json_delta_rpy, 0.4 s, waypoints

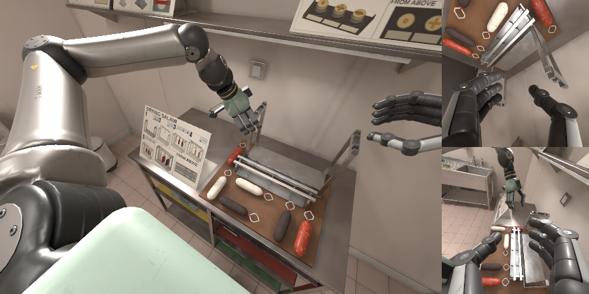R 528 -88 1373, 9 90 -42, 97 2 25, 46, tips 0 -33 145, 23 31 146, 0 31 146, -23 31 146. L 580 213 1226, 42 -37 -83, 76 64 10, 46, tips 0 33 145, 23 -31 147, 0 -31 147, -23 -31 147. Base. Camera 123 44 1589, 58 37 -72, 54 -84 0

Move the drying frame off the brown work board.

{"right": {"position": {"x": -0.1, "y": -0.3, "z": 0.0}, "thumb": {"thumb_x": 0.0, "thumb_y": 0.1, "thumb_z": 0.1}, "index": {"index_x": 0.0, "index_y": 0.4, "index_z": 0.1}, "middle": {"middle_x": 0.0, "middle_y": 0.4, "middle_z": 0.1}, "ring": {"ring_x": 0.0, "ring_y": 0.4, "ring_z": 0.1}}, "left": {"position": {"x": 18.4, "y": -1.7, "z": -17.0}, "rotation": {"roll": 5.4, "pitch": 7.6, "yaw": 21.8}, "grip": 0.37, "thumb": {"thumb_x": 0.0, "thumb_y": 0.2, "thumb_z": 0.1}, "index": {"index_x": 0.0, "index_y": -0.3, "index_z": 0.1}, "middle": {"middle_x": 0.0, "middle_y": -0.3, "middle_z": 0.1}, "ring": {"ring_x": 0.0, "ring_y": -0.3, "ring_z": 0.1}}, "base": {"forward": 0.0, "left": 0.1, "turn_left": 0.0}}
